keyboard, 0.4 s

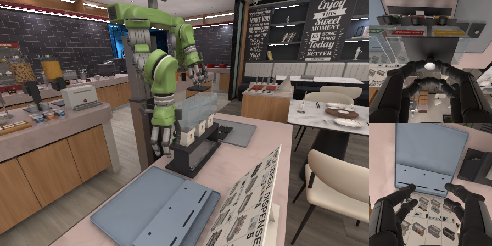R -64 289 478, 0 100 0, 31 0 95, 58, tips 19 -37 146, 18 37 147, -18 37 146, -18 -37 147. L 85 145 879, 33 92 -19, 53 -1 85, 16, tips 19 15 145, 18 -17 145, -18 -5 141, -18 5 141. Base. Camera 559, -1 39 92, 100 3 0

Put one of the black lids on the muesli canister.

L> a30 r13 s90 j1 x15 index 1 0 -1
